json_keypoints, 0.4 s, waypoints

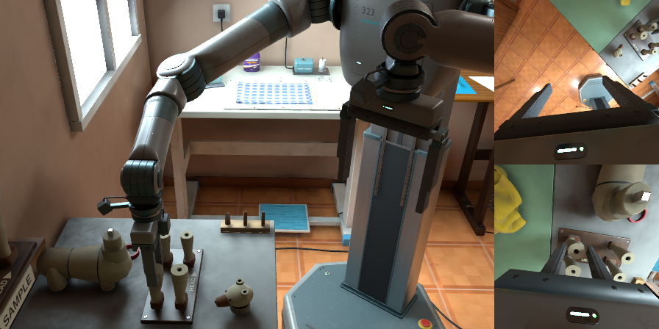R 734 -212 103, -1 0 -100, -78 -62 0, 52. L 597 232 457, 0 0 -100, 0 -100 0, 128. Base. Camera 1258 498 920, -66 -54 -52, -64 77 0
{"right": {"points": [734.9, -211.9, 223.1, 762.2, -189.5, 102.9, 706.1, -234.3, 103.3]}, "left": {"points": [596.9, 232.4, 577.5, 596.6, 158.4, 457.5, 596.6, 306.4, 457.5]}, "base": [0.0, 0.0, 0.000]}

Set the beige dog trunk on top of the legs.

{"right": {"points": [736.4, -236.6, 284.1, 767.4, -212.0, 165.3, 711.3, -256.7, 163.0]}, "left": {"points": [596.9, 232.3, 577.4, 596.7, 158.4, 457.3, 596.7, 306.4, 457.4]}}
